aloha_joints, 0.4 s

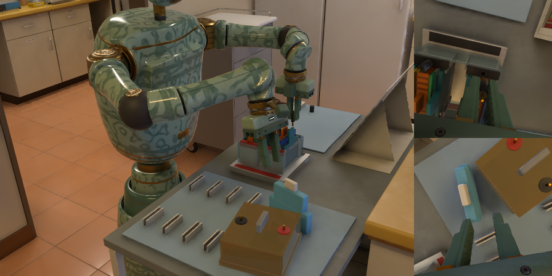R joints 97 36 -78 90 -145 116 29, 599 -209 190, 23 -7 -97, -28 -96 1, 27. L joints 96 31 -82 99 128 -120 17, 505 128 163, -1 1 -100, 100 -2 -1, 11. Torso joints 261. Base. Camera 1043 -1094 725, -53 73 -43, 82 57 -5
[1.677, 0.549, -1.422, 1.735, 2.231, -2.094, 0.299, 0.10, 1.692, 0.633, -1.364, 1.570, -2.539, 2.029, 0.507, 0.25, 0.261, 0.000, 0.000, 0.000]

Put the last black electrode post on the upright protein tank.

[1.624, 0.541, -1.418, 1.729, 2.157, -2.056, 0.274, 0.00, 1.691, 0.633, -1.364, 1.571, -2.538, 2.028, 0.507, 0.25, 0.261, 0.000, 0.000, 0.000]
